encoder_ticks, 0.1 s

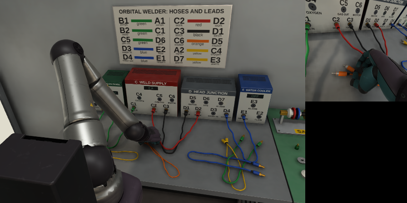R joints -32 58 -37 127 -14 -40 84, 502 -16 11, 27 31 -91, 76 -65 0, 4, tips 18 33 105, 18 62 107, 6 43 73, -10 40 65, -21 40 59. Torso joints 692. Base. Camera -333 -265 761, 83 21 -53, 21 -98 -5
1686,2705,1624,3492,1885,1598,3003,4,18,33,105,18,62,107,6,43,73,-10,40,65,-21,40,59,692,0,0,2048

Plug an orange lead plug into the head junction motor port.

1678,2741,1637,3477,1928,1598,3004,7,18,31,106,18,63,108,6,43,75,-10,40,67,-21,39,60,692,0,0,2048
